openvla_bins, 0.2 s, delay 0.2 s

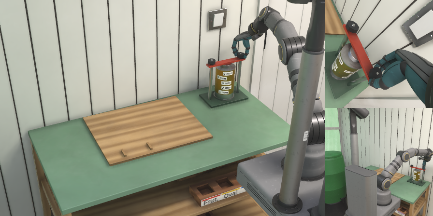R 321 -221 2055, 1 85 52, -76 -33 56, 26, tips 11 18 105, 18 57 105, 3 56 105. Base. Camera 1096, -1 -85 -53

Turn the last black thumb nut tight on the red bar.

129 128 128 129 197 171 27 128 128 128 129 126 128 128 127 128 128 128 128
